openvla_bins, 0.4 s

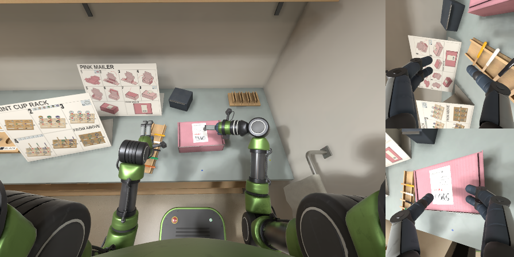R 99 8 775, -37 8 93, 92 14 36, 62, tips 0 -40 146, 12 38 147, -12 39 147. L -194 12 732, -5 -55 84, 2 84 55, 66, tips 0 42 145, 12 -41 147, -12 -41 147. Base. Head 0 58. Camera 800, 0 -53 -85

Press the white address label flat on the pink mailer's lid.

196 108 111 161 167 113 134 128 129 128 128 128 128 128 128 128 128 128 128 128 128 128 134 128 128 128 128 128 128 128 128 128 128 128 128 128 128
